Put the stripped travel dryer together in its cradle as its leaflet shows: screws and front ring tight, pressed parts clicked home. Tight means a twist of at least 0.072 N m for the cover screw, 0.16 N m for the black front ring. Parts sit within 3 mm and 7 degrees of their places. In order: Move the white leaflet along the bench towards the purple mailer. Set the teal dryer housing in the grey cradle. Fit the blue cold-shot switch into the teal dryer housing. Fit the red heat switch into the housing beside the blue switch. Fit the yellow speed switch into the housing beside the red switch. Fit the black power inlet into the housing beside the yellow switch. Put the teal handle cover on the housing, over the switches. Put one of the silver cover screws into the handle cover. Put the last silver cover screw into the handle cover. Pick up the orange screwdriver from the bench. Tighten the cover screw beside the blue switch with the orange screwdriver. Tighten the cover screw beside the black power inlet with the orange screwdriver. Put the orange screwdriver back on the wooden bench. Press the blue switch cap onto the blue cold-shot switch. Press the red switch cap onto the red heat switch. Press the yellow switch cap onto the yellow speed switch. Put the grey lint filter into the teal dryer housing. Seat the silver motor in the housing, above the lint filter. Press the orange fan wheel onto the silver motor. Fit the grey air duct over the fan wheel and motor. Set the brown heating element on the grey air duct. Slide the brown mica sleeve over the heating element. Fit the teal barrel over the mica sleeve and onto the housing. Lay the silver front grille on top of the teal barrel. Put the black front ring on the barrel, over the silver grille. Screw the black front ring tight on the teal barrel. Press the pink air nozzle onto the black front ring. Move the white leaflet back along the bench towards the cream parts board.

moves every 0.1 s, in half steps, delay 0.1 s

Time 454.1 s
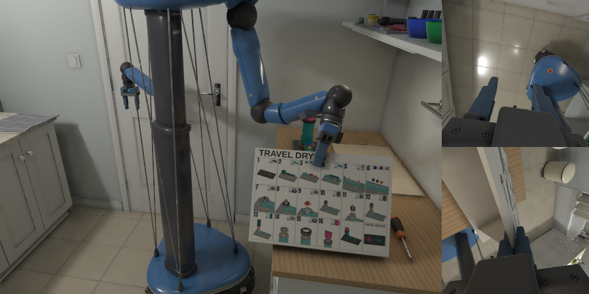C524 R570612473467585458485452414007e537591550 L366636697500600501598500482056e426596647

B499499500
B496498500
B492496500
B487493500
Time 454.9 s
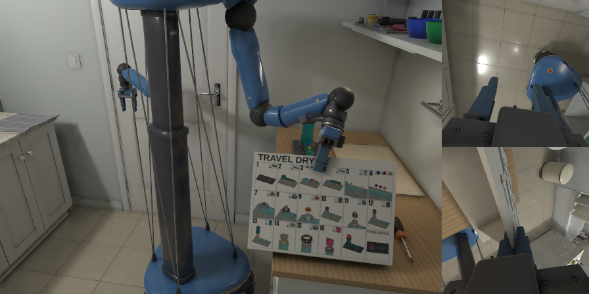C524 R568611461467584458485451414007e534591538 L364636685500600500598500482056e423596634

B469482499
B465480499
B462479500
R498498498498500500500 B460477500
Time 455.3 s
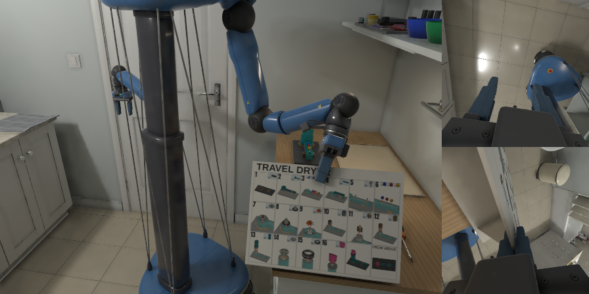C524 R565611444467584458485451414007e531591520 L361636667500600500598500482056e420596617

B458476500
B455474500
R500500498 B454474500
B453473500
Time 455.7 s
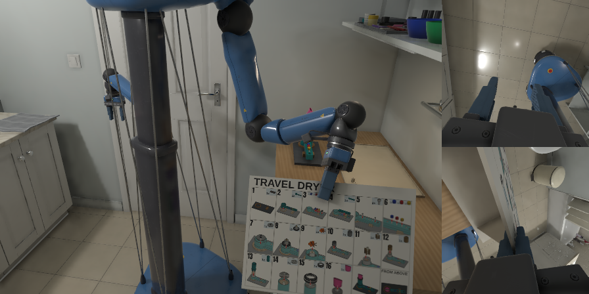C524 R560611422467584458485451414007e527591498 L357636645500600500598500482056e416596595

B452472500
B451472499
B451473499
B452473500
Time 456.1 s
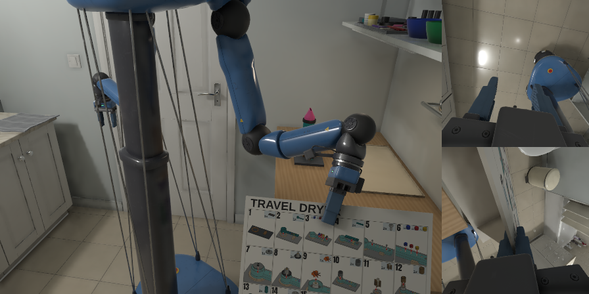C524 R556612397466584458485451414007e522591474 L353636621500600501598500482056e412596570

B453473500
B454473500
B455474500
B457476500
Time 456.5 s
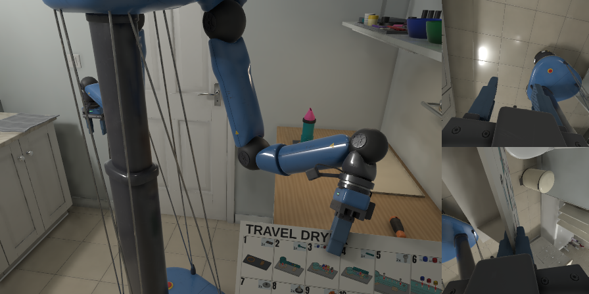C524 R551612373467584458485451414007e518591450 L348636597500600501598500482056e407596547

B460477499
B463478499
B465480500
B468482500
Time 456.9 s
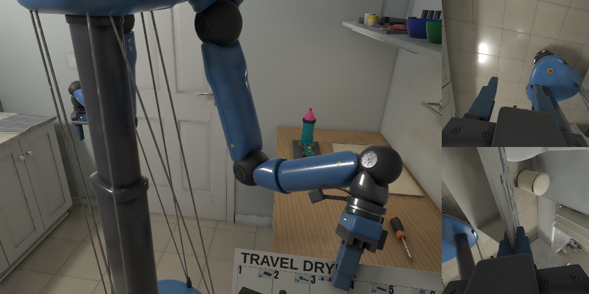C524 R548612356467584458485451414007e515591435 L345636580500600501598500482056e405596532

B471484500
B475486500
B479488500
B483490500
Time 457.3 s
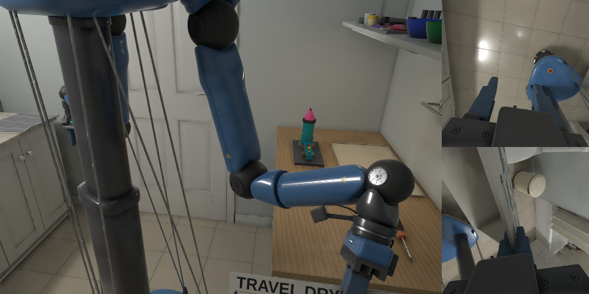C524 R545612341467584458485451414007e512591418 L342636565500600501598500482056e402596515

B487493500
B492495500
B496497500
hold
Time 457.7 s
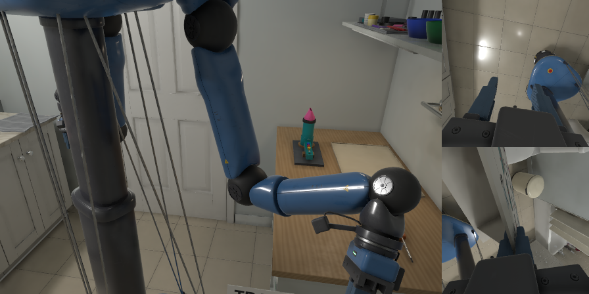C524 R544612336467584458485451414007e511591413 L341636560500600501598500482056e401596510

hold
hold
hold
hold
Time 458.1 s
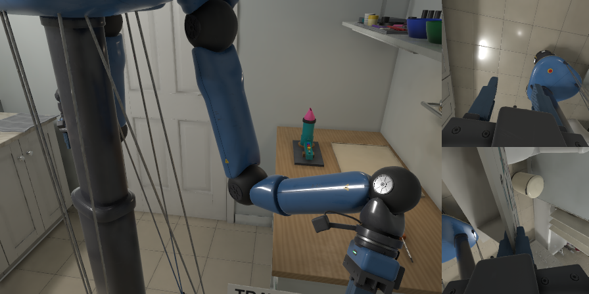C524 R544611337466584458485451414007e511591413 L342636561500600500598500482056e401596510

R506490517496496497500
R515482538491492495500
R525474566487488492500
R535466587483486490500
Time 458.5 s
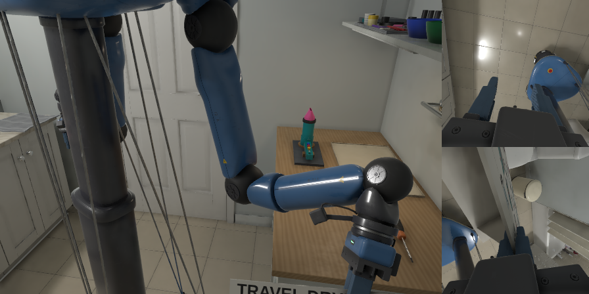C524 R548608344472583451488447416007e508593419 L342636560500600501598500482056e401596510

R541460602482486483500
R544460609483488479500
R546460611483492474500
R548462611484496468500
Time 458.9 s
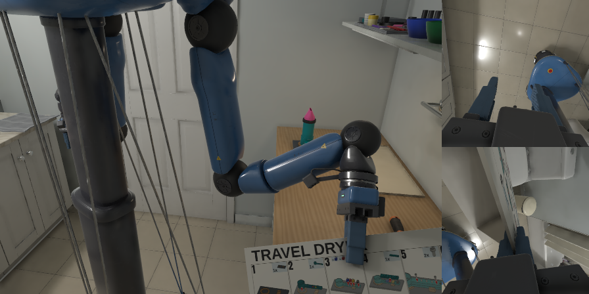C524 R557600368490578438485437423007e500596430 L341636561500600500598500482056e401596510

R550464612487500460500
R552466612494506451500
R553468614506512442500
R553472616518518438500
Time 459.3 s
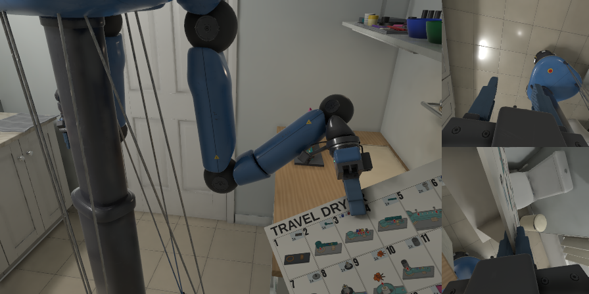C524 R569592393515574435460445427007e496596434 L342636561500600500598500482056e401596510

R549482614535524438500
R546490607548526442500
R540498594559528451500
R533502587568528461500
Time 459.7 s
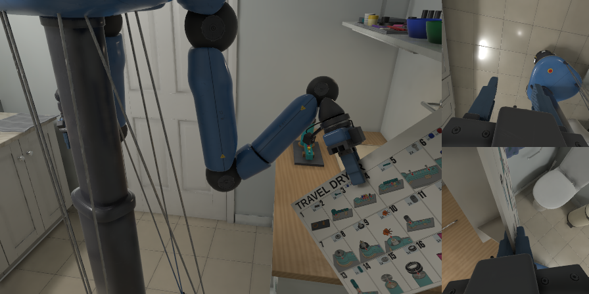C524 R578590414536581453433487427007e497596435 L342636561500600500598500482056e401596510

R529504583573528469500
R525506582576528478500
R521504586578526488500
R517500587579526498500
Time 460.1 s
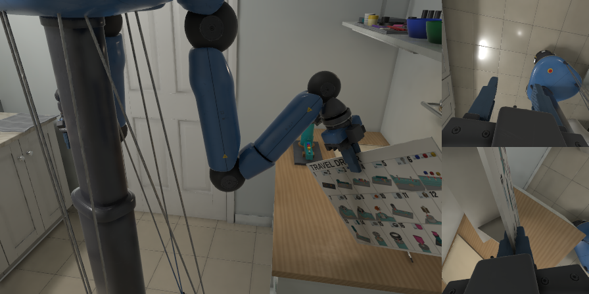C524 R584592435546589499420541456007e500596435 L342636561500600500598500482056e401596510

R514496591579526511500
R512492594576526520500
R511488600570526532500
R510482606565528541500
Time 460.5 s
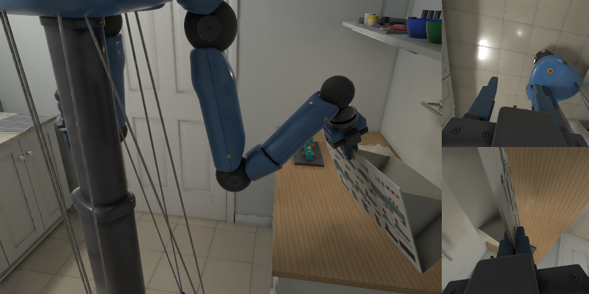C524 R586591457536583542408540499007e506595434 L341636561500600500598500482056e401596510

R509478614554530550500
R508478622543528556500
R507490626527524558500
R510508624511516554500
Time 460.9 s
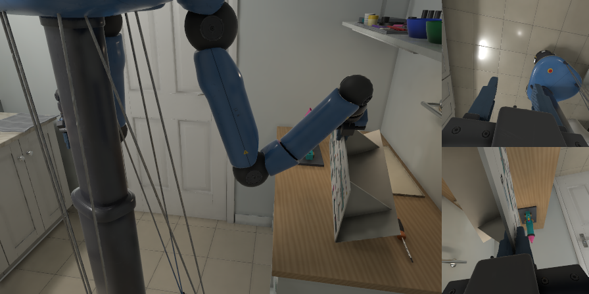C524 R588587479516577562403500524007e515593436 L342636561500600500598500482056e401596510

R510526622500508546500
R508538618492500541500
R507548614485492534500
R506552608482484530500
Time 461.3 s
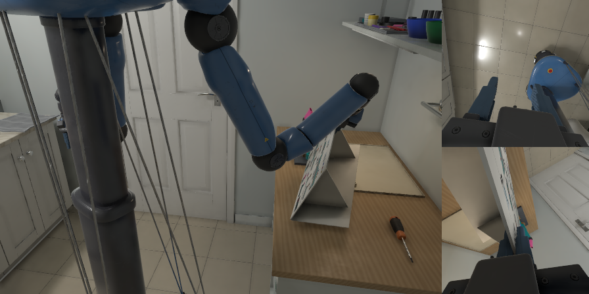C524 R590596509487581557411465528007e531585450 L342636561500600500598500482056e401596510

R505550596481480524500
R505548583483478518500
R504546573486476516500
R504542563488478515500
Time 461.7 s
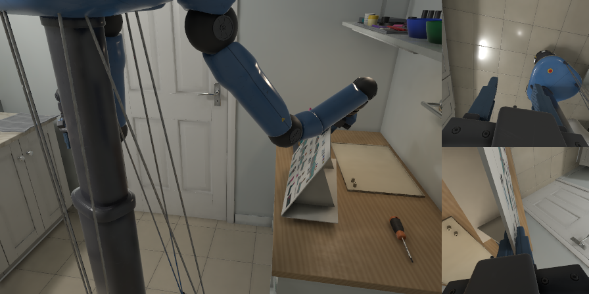C524 R591607527467584543413455520007e540576462 L342636561500600500598500482056e401596510

R504532547490484511500
R502520529493488507500
R500508512
hold
